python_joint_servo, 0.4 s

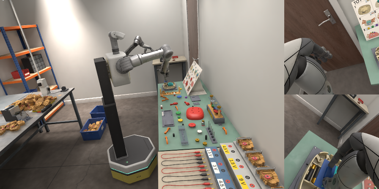R joints 99 15 -119 90 45 -15 71, 589 202 105, 1 0 -100, 40 92 1, 13, tips 15 28 134, 17 68 135, 7 48 69, -11 45 62. L joints 15 74 18 133 74 -97 40, 499 455 377, 0 0 -100, -100 0 0, 104, tips 9 10 133, 25 -112 135, 7 -113 135, -11 -113 131. Torso joints 764. Base. Camera -144 -1706 807, 20 90 -38, 95 -27 -15
right.servo_j([1.724, 0.257, -2.071, 1.563, 0.789, -0.259, 1.237])
right.gripper.move(0.013)
right.move_thumb(0.015, 0.028, 0.134)
right.move_index(0.017, 0.068, 0.135)
right.move_middle(0.007, 0.048, 0.069)
right.move_ring(-0.011, 0.045, 0.062)
left.servo_j([0.254, 1.296, 0.312, 2.320, 1.283, -1.690, 0.700])
left.gripper.move(0.104)
left.move_thumb(0.009, 0.010, 0.133)
left.move_index(0.025, -0.112, 0.135)
left.move_middle(0.007, -0.113, 0.135)
left.move_ring(-0.011, -0.113, 0.131)
torso.move(0.764)
base.move(0.000, 0.000, 0.000)

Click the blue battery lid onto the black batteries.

right.servo_j([1.649, 0.179, -2.083, 1.453, 0.776, -0.217, 1.184])
right.gripper.move(0.000)
right.move_thumb(0.015, 0.036, 0.133)
right.move_index(0.018, 0.062, 0.133)
left.servo_j([0.253, 1.296, 0.313, 2.321, 1.284, -1.690, 0.701])
